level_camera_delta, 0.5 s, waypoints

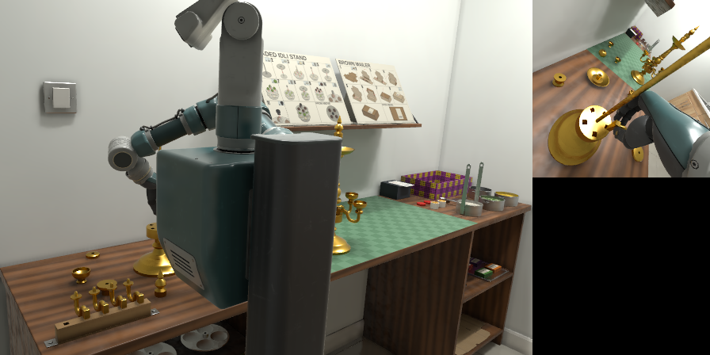R -266 368 1161, 9 100 4, 76 -9 65, 7, tips 15 36 123, 24 59 125, 6 58 125, -10 43 56, -22 42 51. Base. Camera 534, 1 21 98, 100 -5 0

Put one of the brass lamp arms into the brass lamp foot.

R500506505500501499493t501517494i499493498m500491495r500500500l501499501 B500500500
